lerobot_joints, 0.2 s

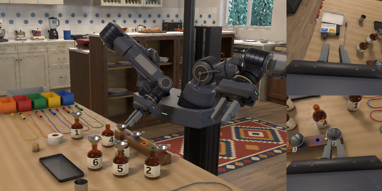R joints -27 73 35 116 69 -88 147, 383 69 65, 74 -14 -66, -19 -98 0, 12. L joints -76 -61 -77 90 110 -50 -14, 461 585 221, 74 0 -67, 0 -100 0, 26. Torso joints 542. Camera 1227 1161 499, -63 -75 -22, -77 64 1
{"right_j1.pos": -27.0, "right_j2.pos": 72.8, "right_j3.pos": 35.1, "right_j4.pos": 116.3, "right_j5.pos": 69.0, "right_j6.pos": -88.1, "right_j7.pos": 147.3, "right_grip.pos": 11, "left_j1.pos": -76.1, "left_j2.pos": -60.7, "left_j3.pos": -77.3, "left_j4.pos": 90.4, "left_j5.pos": 110.0, "left_j6.pos": -50.4, "left_j7.pos": -13.6, "left_grip.pos": 23, "t1.pos": 541.7}

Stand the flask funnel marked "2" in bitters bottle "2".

{"right_j1.pos": -27.0, "right_j2.pos": 70.5, "right_j3.pos": 36.5, "right_j4.pos": 116.8, "right_j5.pos": 70.8, "right_j6.pos": -88.2, "right_j7.pos": 145.8, "right_grip.pos": 9, "left_j1.pos": -76.1, "left_j2.pos": -60.7, "left_j3.pos": -77.3, "left_j4.pos": 90.4, "left_j5.pos": 110.0, "left_j6.pos": -50.4, "left_j7.pos": -13.6, "left_grip.pos": 23, "t1.pos": 541.7}
